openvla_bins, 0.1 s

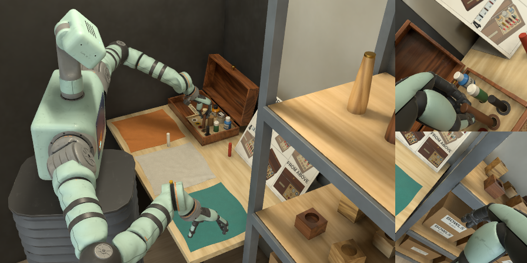R 28 296 1321, -1 81 59, 97 -13 19, 81, tips 13 -10 103, 18 89 104, 3 90 105. L 29 -68 1973, -1 81 58, -96 16 -23, 4, tips 13 -29 104, 18 -49 106, 4 -42 103. Base. Camera 1218, 0 -81 -59

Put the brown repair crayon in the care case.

128 128 128 128 128 128 255 128 128 128 128 128 128 128 128 128 128 130 129 128 129 126 0 128 128 128 128 128 128 128 128 128 128 128 128
